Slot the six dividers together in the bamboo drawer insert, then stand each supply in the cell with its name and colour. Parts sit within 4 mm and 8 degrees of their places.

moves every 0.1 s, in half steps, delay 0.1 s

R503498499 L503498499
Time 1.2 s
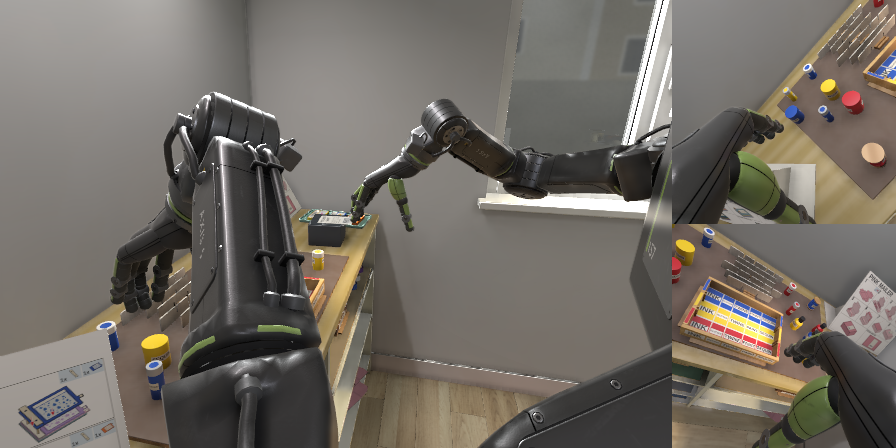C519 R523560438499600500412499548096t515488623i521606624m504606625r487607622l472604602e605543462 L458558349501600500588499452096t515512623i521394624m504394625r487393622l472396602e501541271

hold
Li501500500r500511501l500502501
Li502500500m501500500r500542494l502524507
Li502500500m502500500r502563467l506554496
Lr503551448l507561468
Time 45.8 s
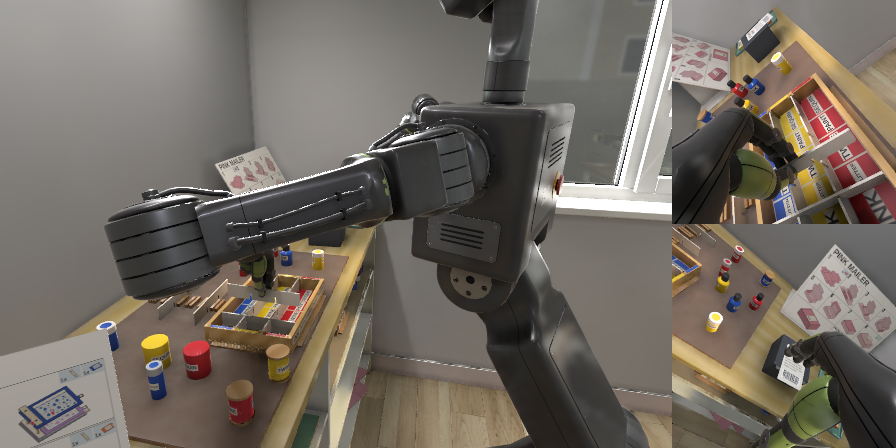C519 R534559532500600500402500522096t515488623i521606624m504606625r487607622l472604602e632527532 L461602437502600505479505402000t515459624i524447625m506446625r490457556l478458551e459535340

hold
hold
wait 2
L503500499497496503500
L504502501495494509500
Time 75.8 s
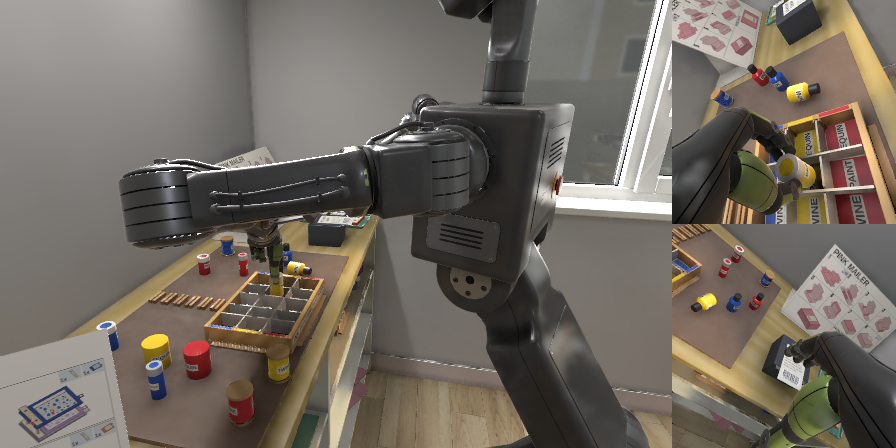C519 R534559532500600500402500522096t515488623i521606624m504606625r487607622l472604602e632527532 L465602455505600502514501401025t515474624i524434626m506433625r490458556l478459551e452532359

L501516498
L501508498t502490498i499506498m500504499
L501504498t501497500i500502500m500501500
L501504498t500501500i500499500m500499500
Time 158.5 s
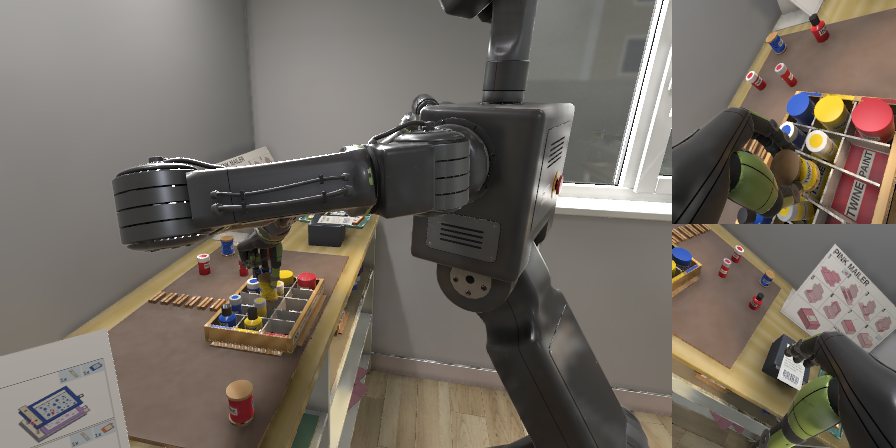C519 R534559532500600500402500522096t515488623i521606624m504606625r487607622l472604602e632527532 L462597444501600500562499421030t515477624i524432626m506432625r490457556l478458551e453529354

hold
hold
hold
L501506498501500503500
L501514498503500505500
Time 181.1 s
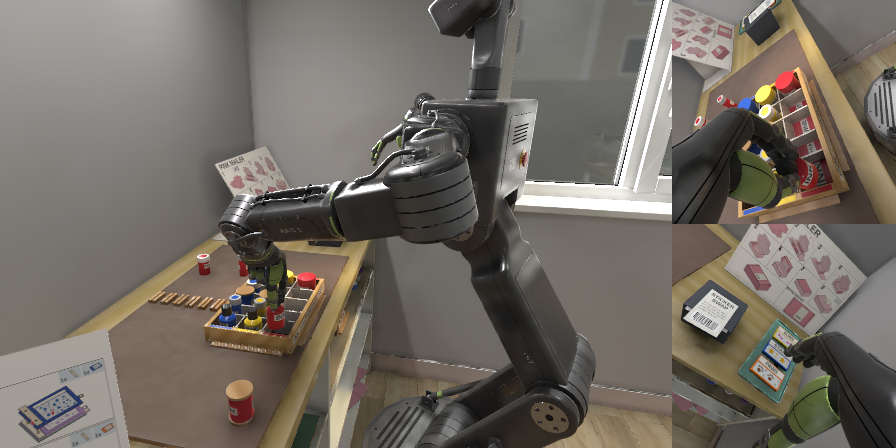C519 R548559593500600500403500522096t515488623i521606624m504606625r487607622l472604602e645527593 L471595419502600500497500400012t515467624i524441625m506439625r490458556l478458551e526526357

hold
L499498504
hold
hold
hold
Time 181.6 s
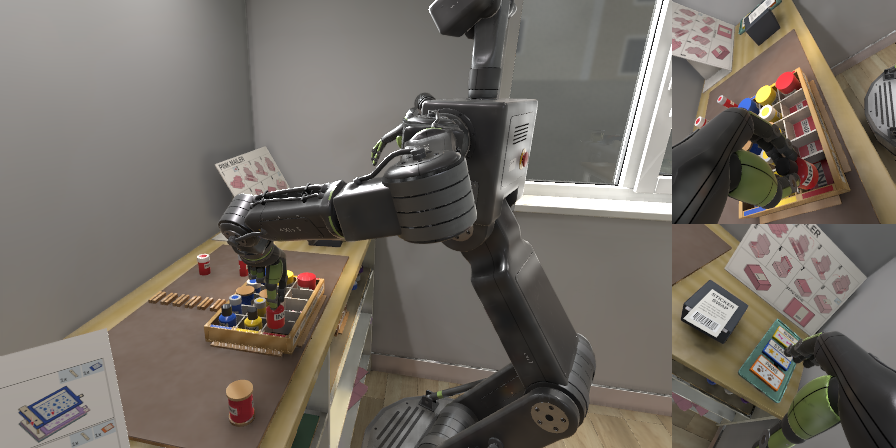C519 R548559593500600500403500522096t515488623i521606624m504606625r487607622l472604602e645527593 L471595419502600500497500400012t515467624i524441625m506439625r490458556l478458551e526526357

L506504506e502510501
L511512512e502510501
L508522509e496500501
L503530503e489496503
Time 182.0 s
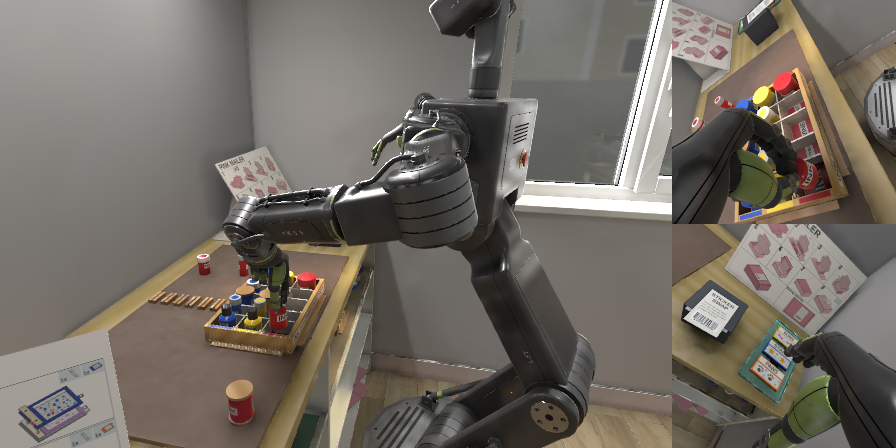C519 R548559593500600500403500522096t515488623i521606624m504606625r487607622l472604602e645527593 L472598421502600500497500400012t515467624i524441625m506439625r490458556l478458551e526527358

L500534500e489502503
L499528502e491508503
L500520500e493504502
L500510500t501490497i499506498m500505498
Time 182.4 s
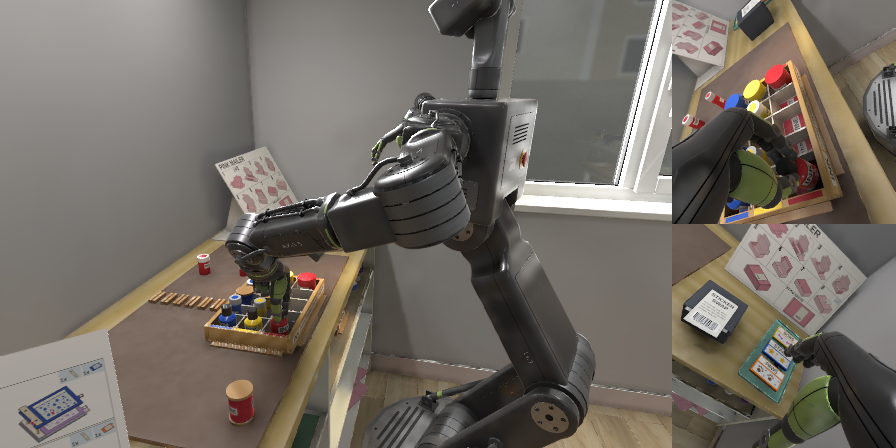C519 R547559593500600500403500522096t515488623i521606624m504606625r487607622l472604602e645527593 L472605421502600500497500400012t515467624i524441625m506439625r490458556l478458551e523528358

L502504501t500497499i500502499m500502499
L502502501t500501500i500499500m500499500
Lt500503500i500496500m500496500
Lt500504500i500495500m500495500
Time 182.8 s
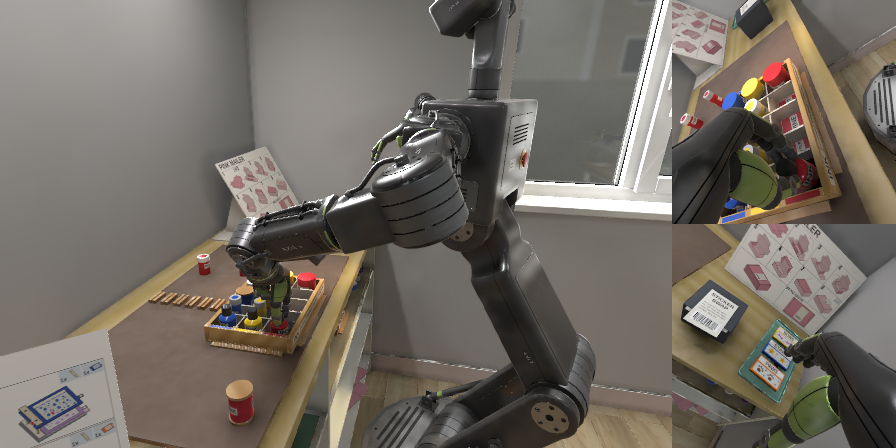C519 R548559593500600500403500522096t515488623i521606624m504606625r487607622l472604602e645527593 L472605421502600500497500400016t515470625i524440625m506438625r490458556l478458551e523528358

hold
Li500496500r500501502l500501501
L499496502r500503503l500502504
L499486502r500501506l500501503
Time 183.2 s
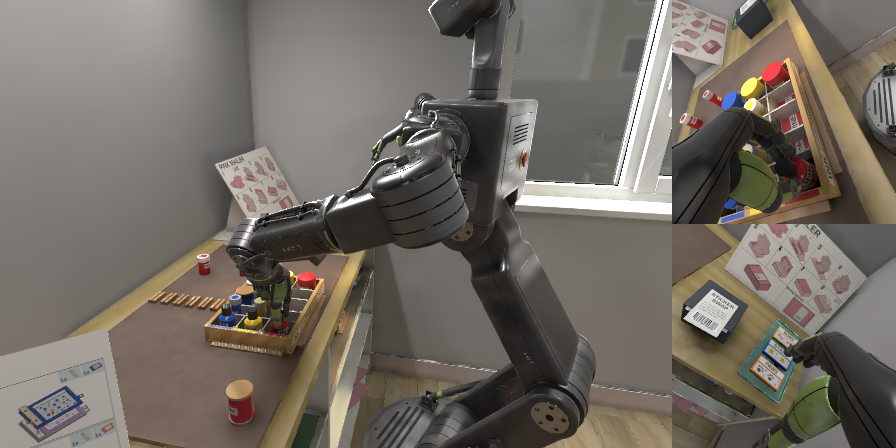C519 R548559593500600500403500522096t515488623i521606624m504606625r487607622l472604602e645527593 L472605421502600500497500400024t515473624i524434625m506434625r490459558l478459553e523528358

L500470500t500504500i500495500m501496500r500501504l501501506
L499448502r500500503
L497436509r500500502l501501504
L488442530500496500500r500500502
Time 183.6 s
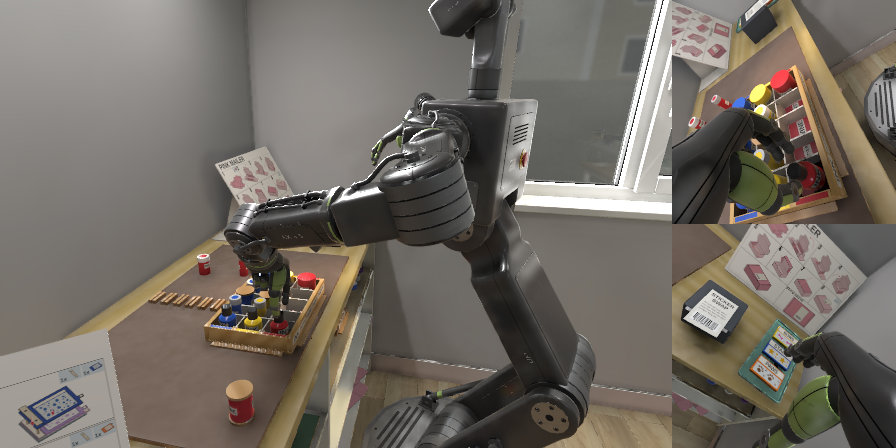C519 R548559593500600500403500522096t515488623i521606624m504606625r487607622l472604602e645527593 L472596422502600500497500400031t514476624i524430625m507430625r490460563l479461559e525527358

L477458551500492500500r500500502
L465478573500490500500r500500502
L458492587502488501500
L456502593502488501500
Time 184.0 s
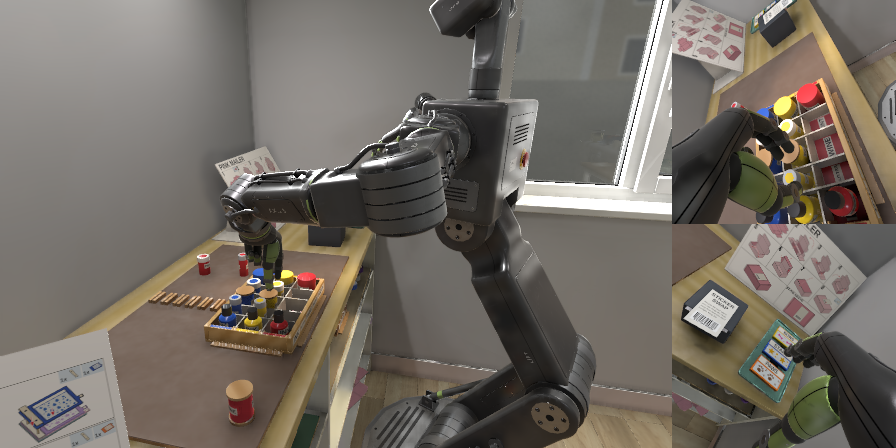C519 R548559593500600500403500522096t515488623i521606624m504606625r487607622l472604602e645527593 L466590433502600500503500400032t514476624i524430625m507430625r490460565l479461559e518525359

L456506593500488500500r500500501
L458506594502488501500
L458504594502488501500
L459504592501488503500
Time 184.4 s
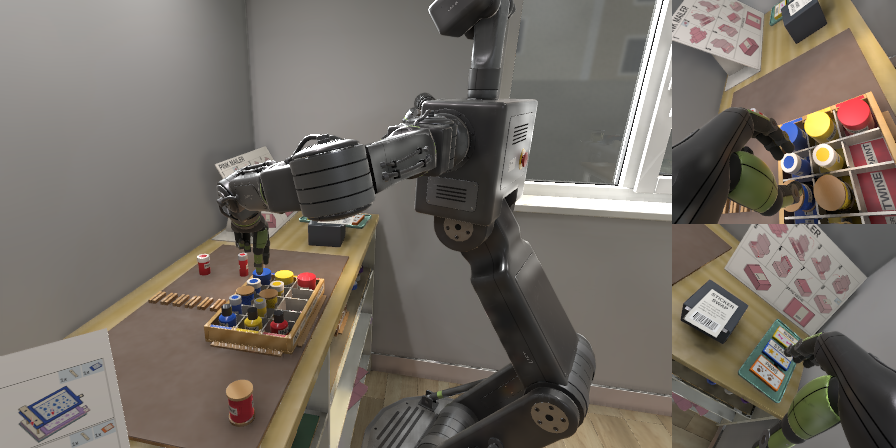C519 R547559593500600500403500522096t515488623i521606624m504606625r487607622l472604602e645527593 L456592456502600500513500401032t514477624i524429625m507430625r490460566l479461559e495524372

L459506592501488503500
L459506592502488501500e428496571
L459506590500488500500e434492573
L459504590499486502500e440494579
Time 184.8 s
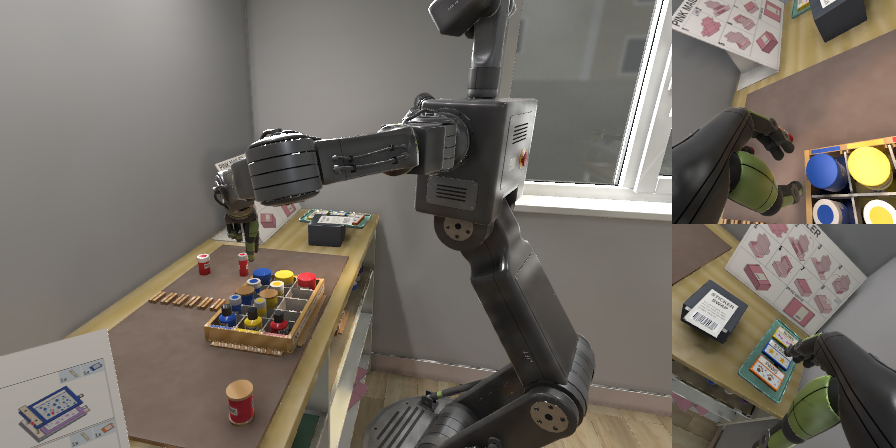C519 R547559593500600500403500522096t515488623i521606624m504606625r487607622l472604602e645527593 L446593476502600500521500402032t514477624i524429625m507430625r490460566l479461559e479524387

L460506588501486503500e448496580
L465508579502490501500e460500575
L472514566502492501500
L483522539499494502500
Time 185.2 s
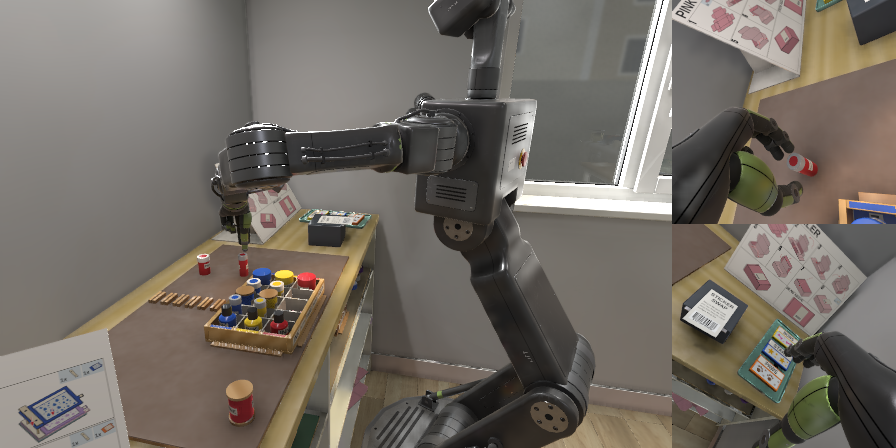C519 R547559593500600500403500522096t515488623i521606624m504606625r487607622l472604602e645527593 L438596494502600500529500404032t514477624i524429625m507430625r490460566l479461559e469524404

L492522516
L499514502502498501500
hold
hold
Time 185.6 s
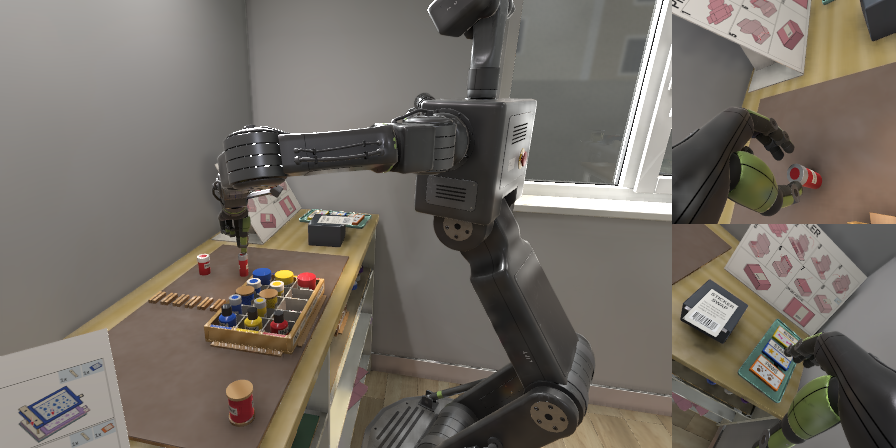C519 R547559593500600500403500522096t515488623i521606624m504606625r487607622l472604602e645527593 L437600496502600501531500405032t514477624i524429625m507430625r490460566l479461559e468525407

hold
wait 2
L501498496
hold
hold
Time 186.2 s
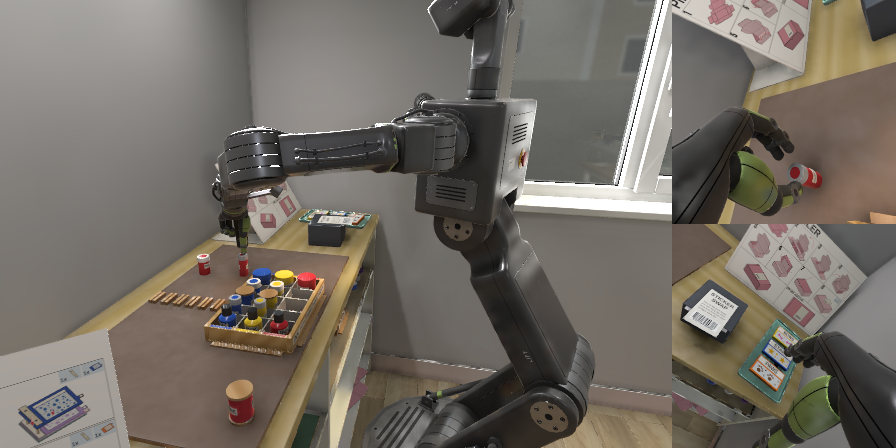C519 R547559593500600500403500522096t515488623i521606624m504606625r487607622l472604602e645527593 L437600496502600501531500405032t514477624i524429625m507430625r490460566l479461559e468525406

hold
L501506496497500501500
L499516496
L499524497
L499528497t501495500i500505500m500505500
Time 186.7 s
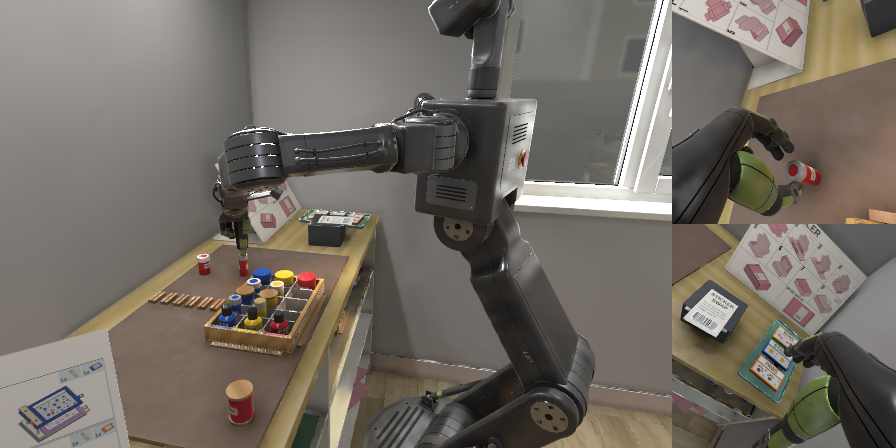C519 R547559593500600500403500522096t515488623i521606624m504606625r487607622l472604602e645527593 L437602495501600500531499405032t514477624i524429625m507430625r490460566l479461559e468526407

L501522498
L503512499t500495500i500505500m500505500
L501504498t500495500i500505500m500505500
L501504496i500505500m500505500
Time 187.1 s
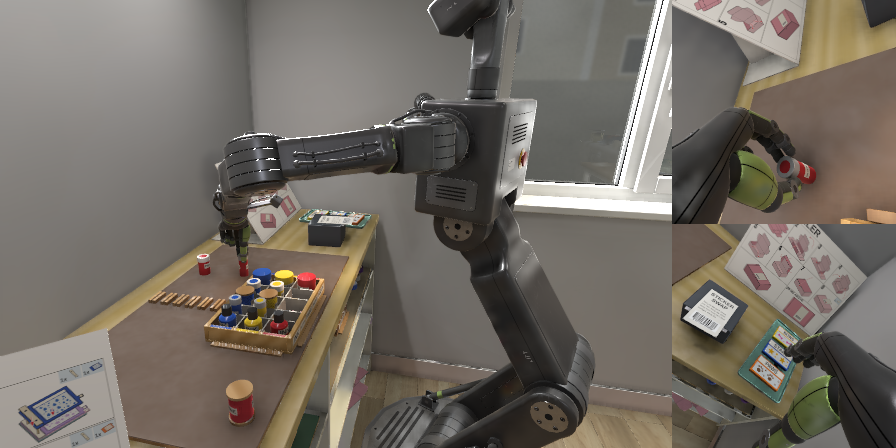C519 R547559593500600500403500522096t515488623i521606624m504606625r487607622l472604602e645527593 L437606495501600500531499405022t515472624i524435625m507435625r490460566l479461559e468528408

Lt500501500i500505500m500499500
Lt500497499i499501499m500501499
Lt501491498i499502499m499504499r500499498l500500499
Lt501486496i499504498m499506498r500500497l500500497
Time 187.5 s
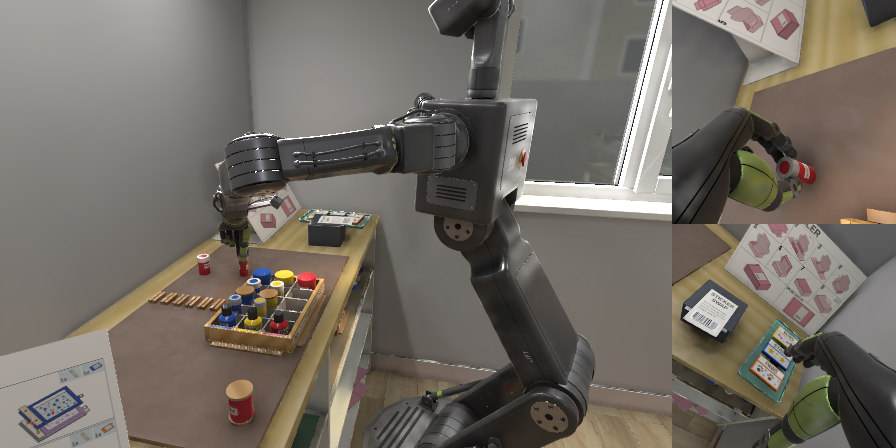C519 R547559593500600500403500522096t515488623i521606624m504606625r487607622l472604602e645527593 L436607495501600500531500405020t515471625i524437625m507436625r490460566l479461559e468528408

L503498499t501486496i499506498m499507498r500500497l501500497
L503486499r500500497
L501470498t501488497r500500497l501499497
L501444496500500500500r500500497
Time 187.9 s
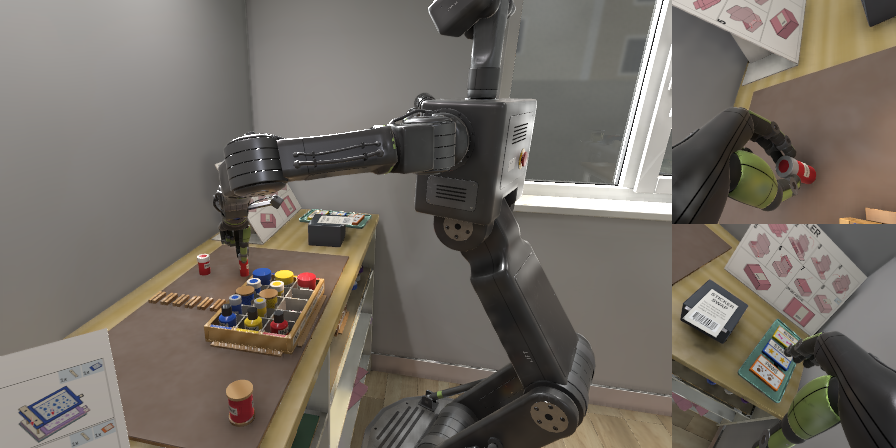C519 R547559593500600500403500522096t515488623i521606624m504606625r487607622l472604602e645527593 L437605495501600499531499405018t515469624i524437625m506436625r490460562l479461556e468527407

L504428493r500500497l500500498e506470481
L516432476r500499497l500500498
L528446453
L539464429
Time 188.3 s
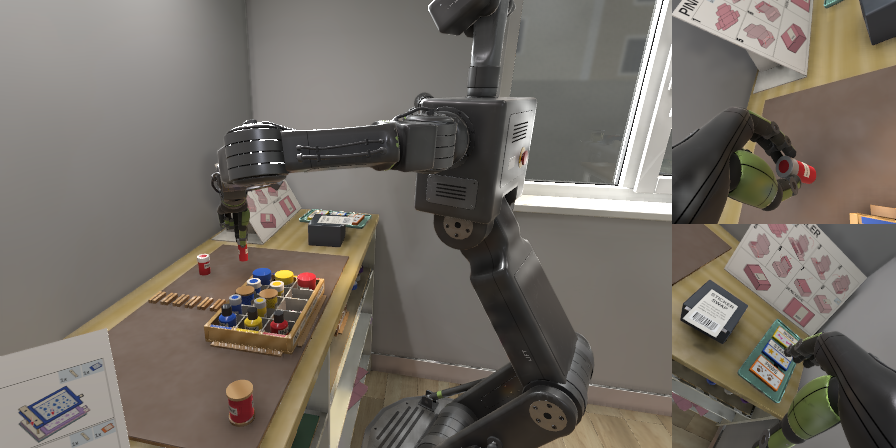C519 R547559593500600500403500522096t515488623i521606624m504606625r487607622l472604602e646526593 L439592492501600499531499405018t515470624i524437625m506436625r490459559l479460553e472522399

L545474416t500488496r499499498l500499499
L549484411
L551492411
L551496411r500499499l500499499
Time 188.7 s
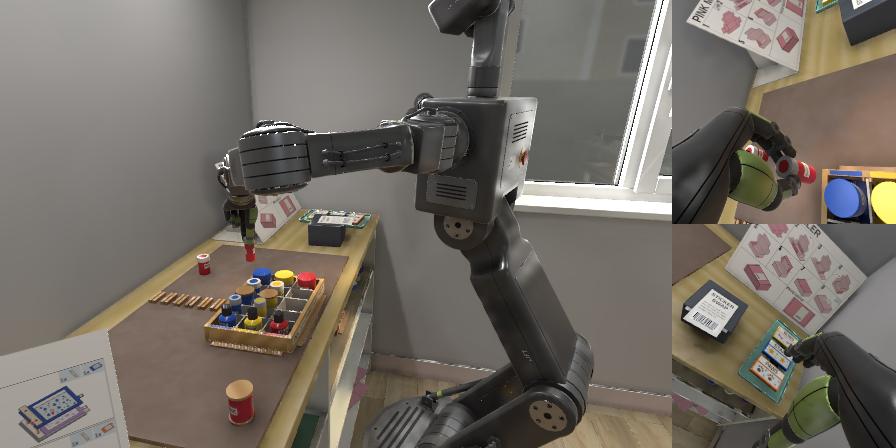C519 R547559593500600500403500522096t515488623i521606624m504606625r487607622l472604602e645526593 L448587474501600500531500405018t515469624i524437625m506436625r490459557l479459552e484523381

L551494411498500499500e582514426
L551492411e592518432
L554492408e602520435
L551492411e602516446
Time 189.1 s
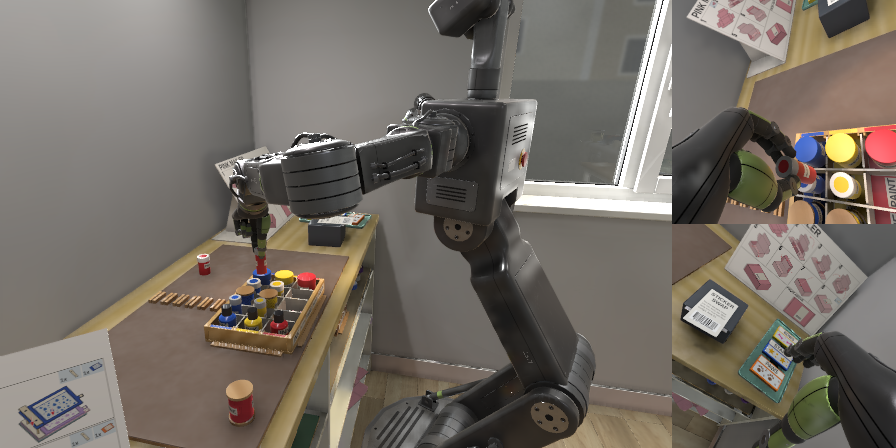C519 R547559593500600500403500522096t515488623i521606624m504606625r487607622l472604602e645527593 L460586455501600500531499405018t515469624i524437625m506436625r490458556l478458551e504526365

L551496411e605516457
L548500413
L545506422
L532524443
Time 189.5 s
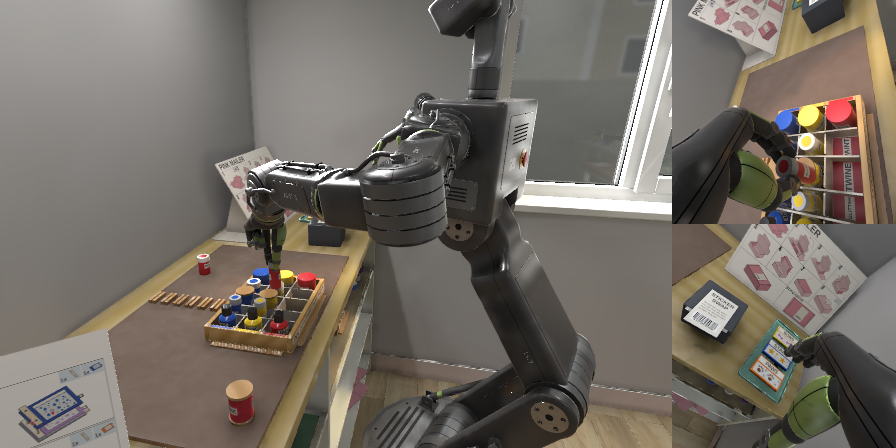C519 R548559593500600500403500522096t515488623i521606624m504606625r487607622l472604602e645527593 L470586436501600500531500405018t515469624i524437625m506436625r490458556l478458551e527529357

L520538466
L506538487498500499500
L499532496e497508501
L498520499e495510503
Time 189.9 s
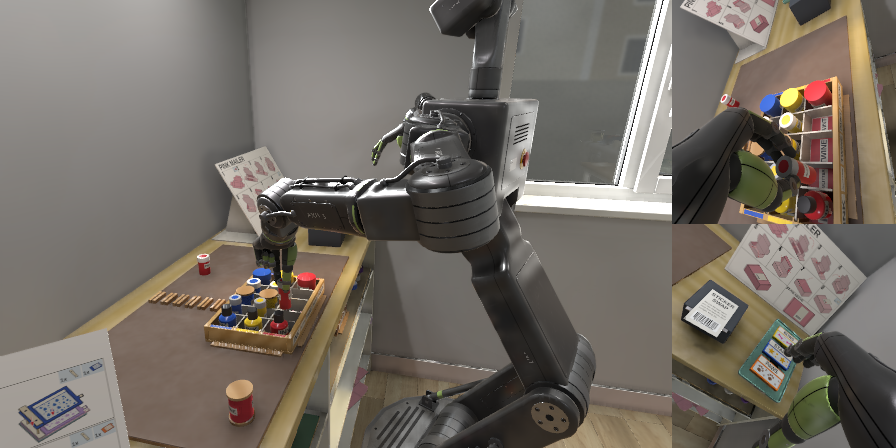C519 R548559593500600500403500522096t515488623i521606624m504606625r487607622l472604602e645527593 L474593430501600500531499405018t515469624i524437625m506436625r490458556l478458551e532529357

Le497504501
hold
hold
hold
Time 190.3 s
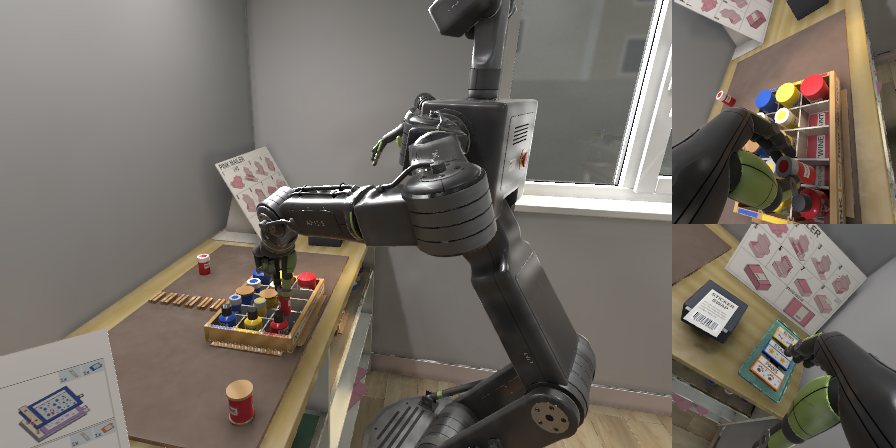C519 R548559593500600500403500522096t515488623i521606624m504606625r487607622l472604602e645527593 L474595430501600500531499405018t515469624i524437625m506436625r490458556l478458551e531530357

Lt499488497m501507497r500499500
L499498502
L497498503
hold
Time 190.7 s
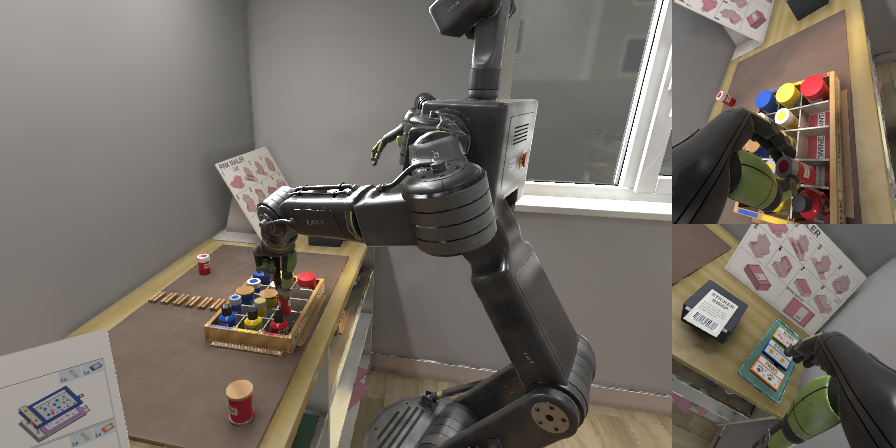C519 R548559593500600500403500522096t515488623i521606624m504606625r487607622l472604602e645527593 L474595430501600500531499405018t514470624i524438625m507436625r490457556l478458551e531529357

hold
hold
L503506503
L504514506
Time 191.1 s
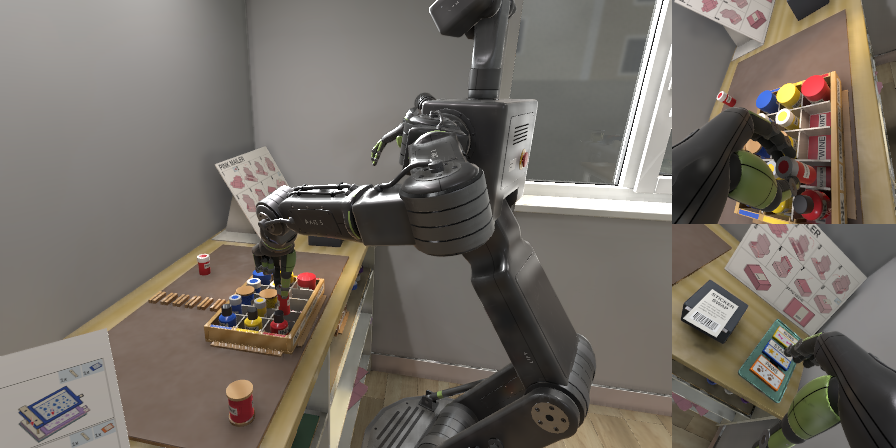C519 R548559593500600500403500522096t515488623i521606624m504606625r487607622l472604602e645527593 L474595430501600500531499405018t514470624i524438625m507436625r490457556l478458551e531529357

L503524505t502487497i499505499m499507497
L499532502
L500534500
L500528500
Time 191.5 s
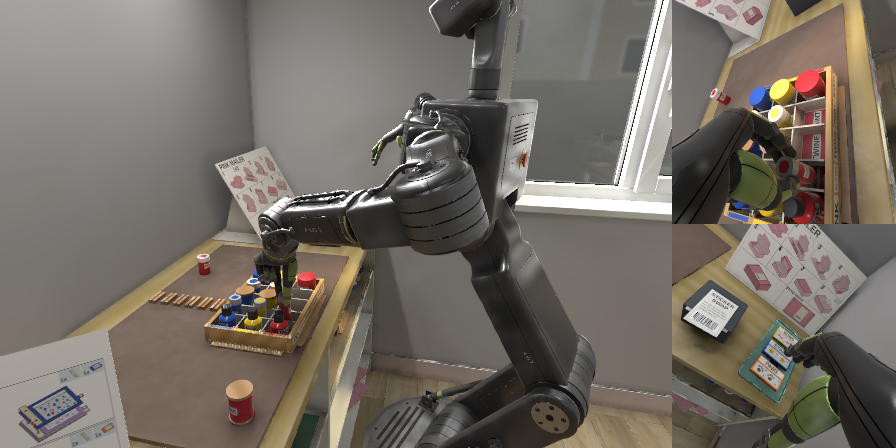C519 R548559593500600500403500522096t515488623i521606624m504606625r487607622l472604602e645527593 L474601431501600499531499405018t515470624i524438625m506436625r490457556l478458551e529529357

L500520500
L500512500t500491497i499504499m500505498
L500506500t500497499i500501499m500502499
Lt500501500i500499500m500499500
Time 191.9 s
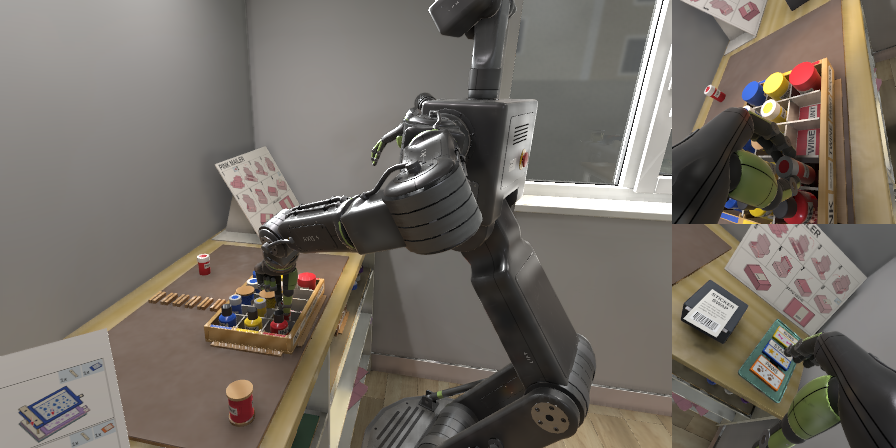C519 R548559593500600500403500522096t515488623i521606624m504606625r487607622l472604602e645527593 L474605431501600499531499405019t515470624i524438625m506436625r490457556l478458551e527529357

L502502501t500503500i500496500m500497500
Lt500504500i500495500m500495500
hold
Lm500498500r500501502l500501501
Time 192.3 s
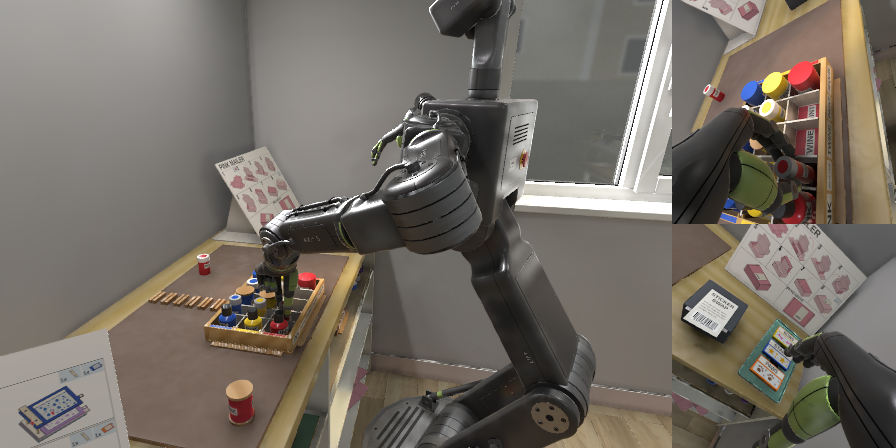C519 R548559593500600500403500522096t515488623i521606624m504606625r487607622l472604602e645527593 L474606431501600499531499405027t514474624i524433625m506432625r490457556l478458551e527529357

L500496500r500502504l500501504
L500482500r500501503l500501503
L498466499t501506500i500494500m500495500r500501506l501501505
L499450491500504500500t501510500i500490500m500491500l500500503e525504496
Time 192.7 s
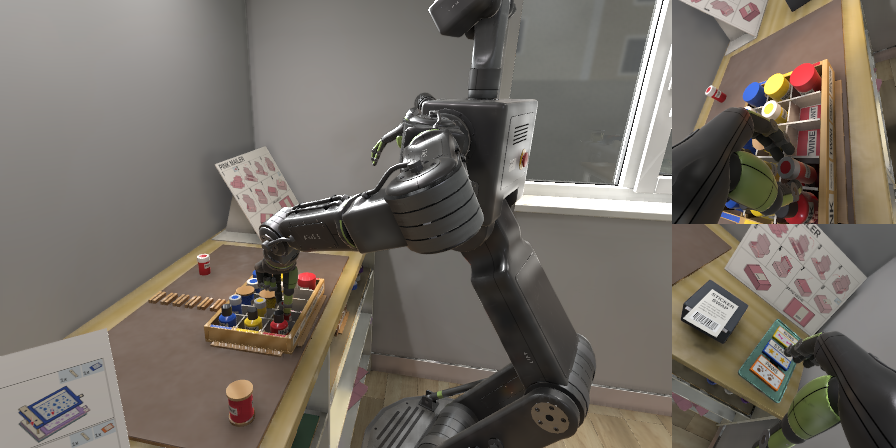C519 R548559593500600500403500522096t515488623i521606624m504606625r487607622l472604602e645527593 L474603431501600499531499405029t514475624i524432625m506431625r490459560l478460554e527529357

L497442478500506500500r500501505l500500503e530510497
L490454448500512500500t500505500r500500502
L484474421500520500500r500500502
L482492403501526498500l501500501
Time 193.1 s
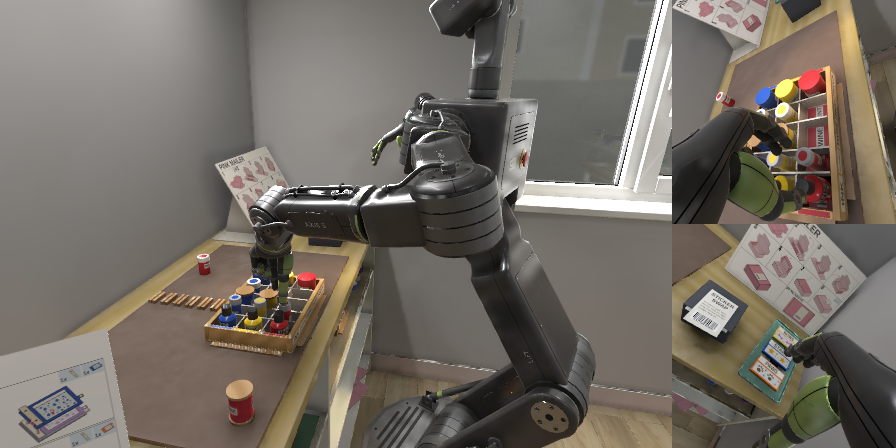C519 R548559593500600500403500522096t515488623i521606624m504606625r487607622l472604602e645527593 L472593420501600500522500402047t515484624i524422625m506422625r490459565l478460558e535530356

L480504396501528498500e504514501
L479510392501528498500e495518503
L479510392500528500500l500501501
L480510394500528500500
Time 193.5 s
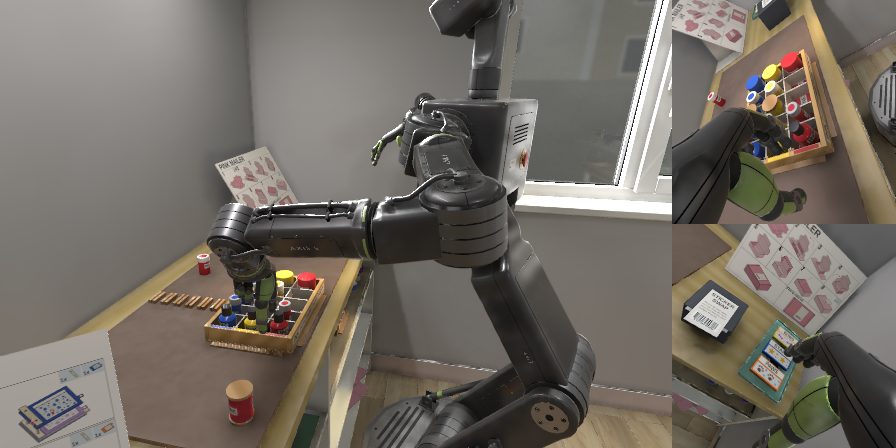C519 R548559593500600500403500522096t515488623i521606624m504606625r487607622l472604602e645527593 L468594400501600501504501400048t515485624i524422625m506422625r490459566l479460559e536533357

L480510396498528499500
L480514403498528499500
L483518418498524499500
L488524448498514499500
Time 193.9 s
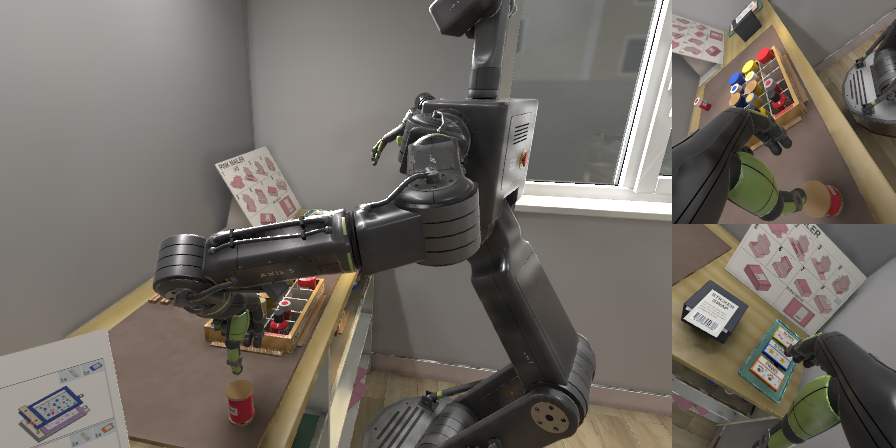C519 R548559593500600500403500522096t515488623i521606624m504606625r487607622l472604602e645527593 L464598376501600502482502402048t515485624i524422625m506422625r490460566l478461559e526533358

L496526475498506499500
L500516494
L500504500
hold
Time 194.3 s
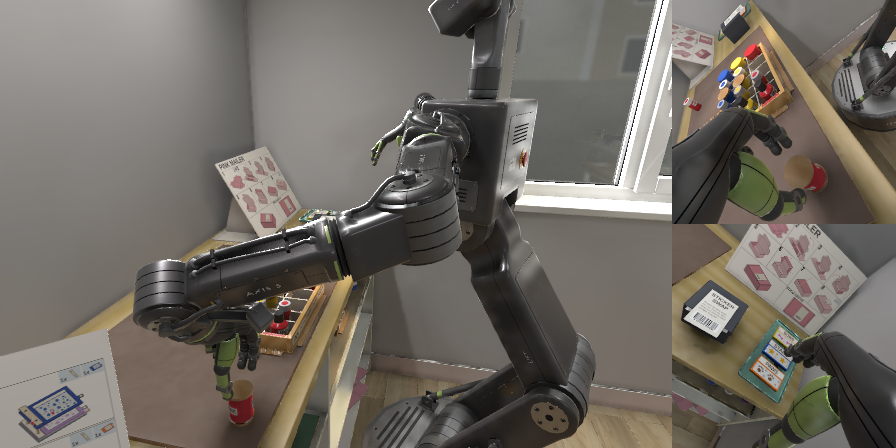C519 R548559593500600500403500522096t515488623i521606624m504606625r487607622l472604602e645527593 L463601373501600502480502402048t515485624i524422625m506422625r490460566l478461559e523533359

hold
L502508501497502501500
L502516501
L502524501
L499528502t500495500i500505500m500505500
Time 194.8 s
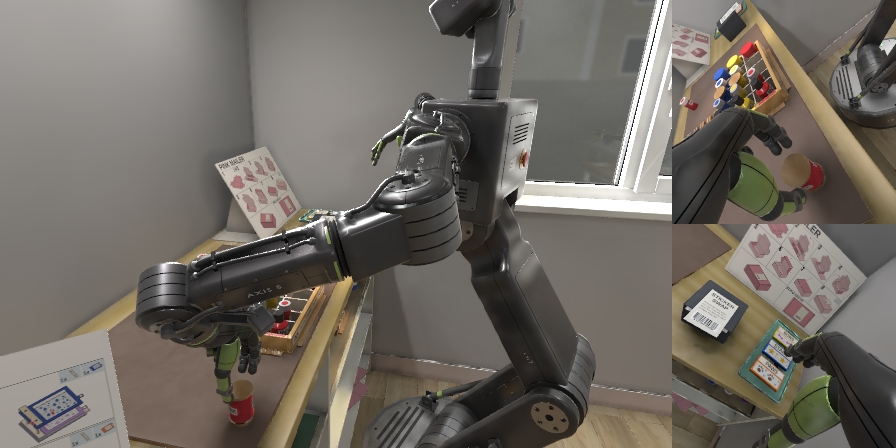C519 R548559593500600500403500522096t515488623i521606624m504606625r487607622l472604602e645527593 L464604373501600500479501402048t515485624i524422625m506422625r490460566l478461559e523533359

L499522502
L499512502t500495500m500505500
L502506501t500495500i500504500m500505500
L502504501t500496500i500504500m500504500e502508501
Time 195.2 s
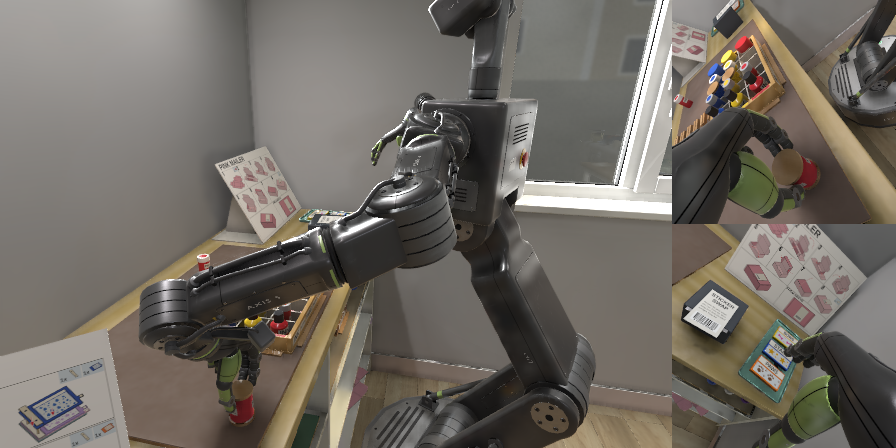C519 R547559593500600500403500522096t515488623i521606624m504606625r487607622l472604602e645527593 L463608373501600500479501402039t515480625i524427625m506427625r490460566l478461559e522534359

Lt500496500i500504500m500505500
Lt500500499i500504500m500499500
Lt500497499i499500500m500501500
Lt500491499i499502500m500503499r500500498l500500498
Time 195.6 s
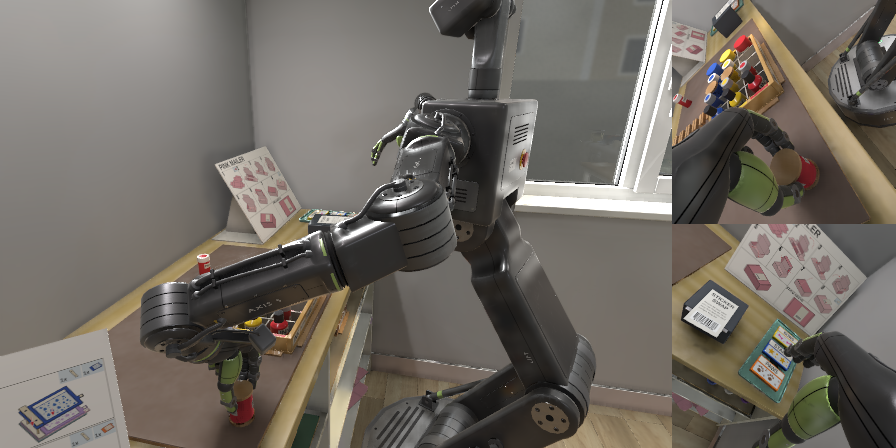C519 R548559593500600500403500522096t515488623i521606624m504606625r487607622l472604602e645527593 L464609373501600500479501402033t515478624i524431625m506430625r490460566l478461559e522535359

L500496500t501490498r500500497l501500497
L499482502i500503499m500504499
L501466504t501491499i500506499m500506499r500500497l501499497
L504444520498506499500t500492499r500500497
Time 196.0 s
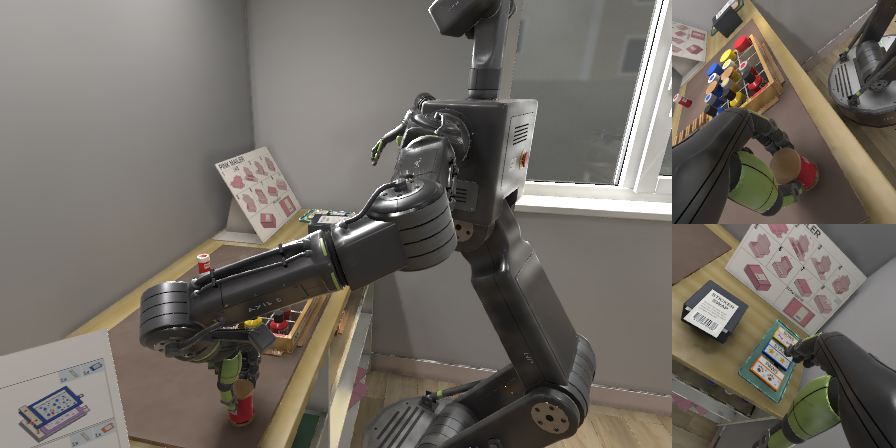C519 R547559593500600500403500522096t515488623i521606624m504606625r487607622l472604602e645527593 L463608373501600500479501402031t515475624i523429626m506430625r490460564l479461557e522535359

L508428539498514499500m500506498l500500498
L513430563500522500500t500490498r500500497l500500498
L517446582500528500500t501489498l500500498
L517462594500532500500t501487497i499506498m500506498r500499497l500499498
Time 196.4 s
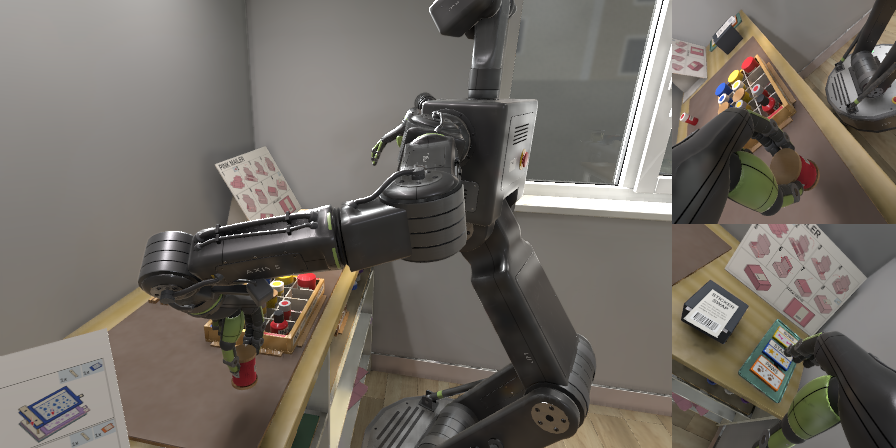C519 R548559593500600500403500522096t515488623i521606624m504606625r487607622l472604602e645527593 L465593383501600500467500406030t515476624i524431626m506431625r490460560l479460554e525531358

L519472601501536498500l500499498
L519482601501536498500r499499498e465498509
L519486601503536499500l500499499e458502513
L519490601503536499500r499499499
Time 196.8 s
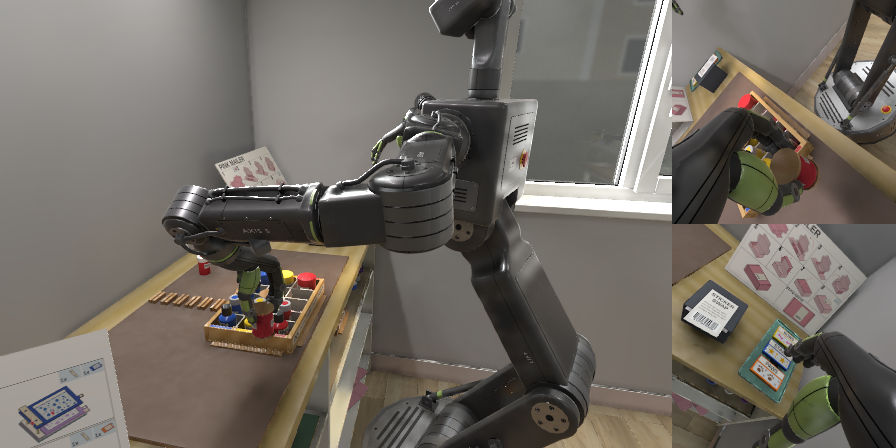C519 R547559593500600500403500522096t515488623i521606624m504606625r487607622l472604602e645527593 L470588404501600499443500418030t515476624i524431625m507431625r490459557l478459552e518530360

L521492602502536501500
L523492602502538501500
L521494600501536498500m499507498r500499499
L519500595501534498500
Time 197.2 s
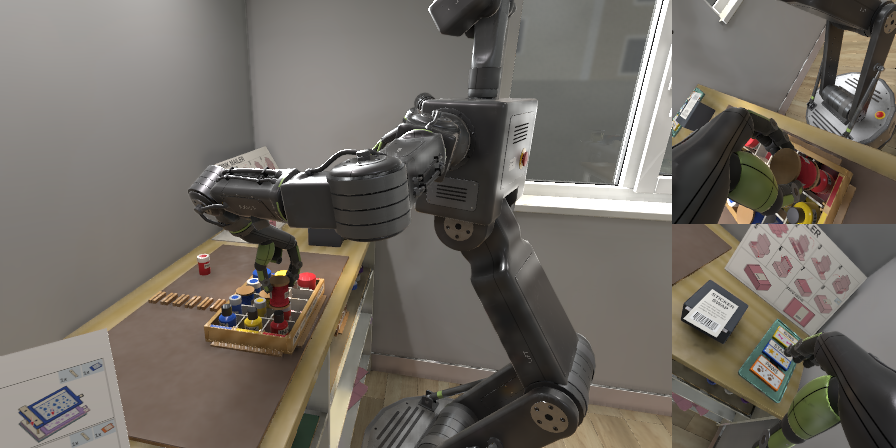C519 R547559593500600500403500522096t515488623i521606624m504606625r487607622l472604602e645527593 L474586426501600500423500437030t515476624i524431625m507431625r490458557l478458551e503526366

L516508583503530499500
L513528555502520501500
L508546528502510501500
L504546508502504501500
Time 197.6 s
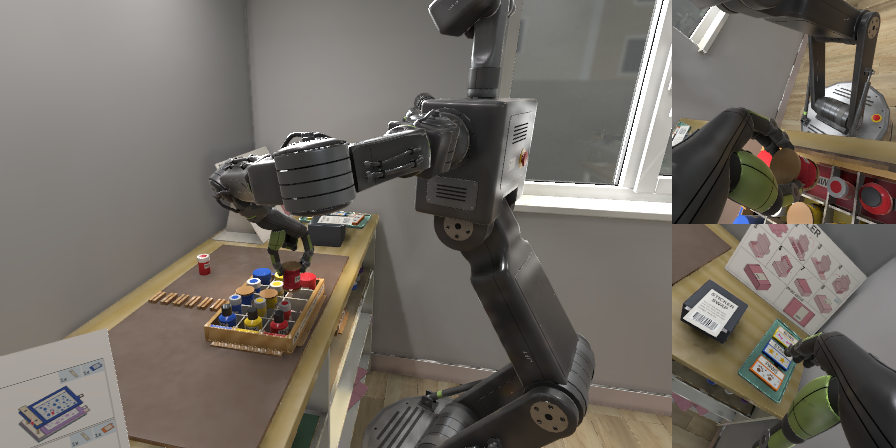C519 R547559593500600500403500522096t515488623i521606624m504606625r487607622l472604602e645527593 L477591441501600499412501452030t515476624i524431625m506431625r490457556l478458551e491524374

L502538501
L501520498
hold
hold
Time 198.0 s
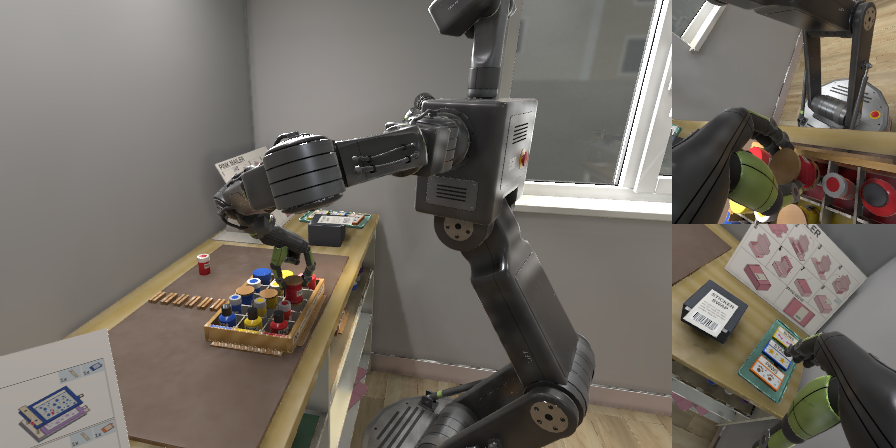C519 R547559593500600500403500522096t515488623i521606624m504606625r487607622l472604602e645527593 L477598441501600500412501453030t515476624i524431625m506431625r490457556l478458551e490524375

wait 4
L503498499
hold
hold
hold
L500504500
L498510499
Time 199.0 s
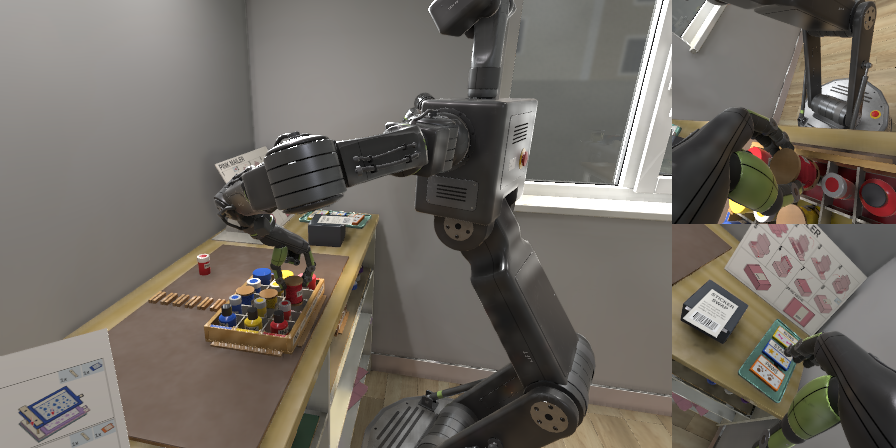C519 R547559593500600500403500522096t515488623i521606624m504606625r487607622l472604602e645527593 L477598441501600500412501453030t515476624i524431625m506431625r490457556l478458551e490524375

L499522497
L501530498
L503530499
L500524500
